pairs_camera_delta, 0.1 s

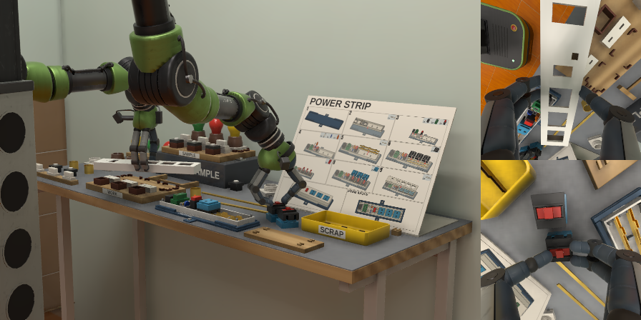R 85 106 1653, 0 98 19, -96 5 -27, 23, tips 0 -20 128, 12 20 130, -12 20 130. L -238 6 1799, 0 98 18, 25 -17 95, 51, tips 0 34 145, 12 -34 146, -12 -35 146. Base. Camera 444, 0 -98 -18

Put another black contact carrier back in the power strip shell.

R: position x=+1 y=-4 z=+0 rotation rx=+0.0 ry=+0.0 rz=+0.1 grip=-15 thumb thumb_x=+0 thumb_y=+4 thumb_z=-1 index index_x=+0 index_y=-3 index_z=-1 middle middle_x=+0 middle_y=-4 middle_z=-1 | L: position x=+0 y=+0 z=+0 grip=-15 thumb thumb_x=+0 thumb_y=-35 thumb_z=-13 index index_x=+0 index_y=+29 index_z=-8 middle middle_x=+0 middle_y=+28 middle_z=-8 | base forward=+0 left=+0 turn_left=+0.0
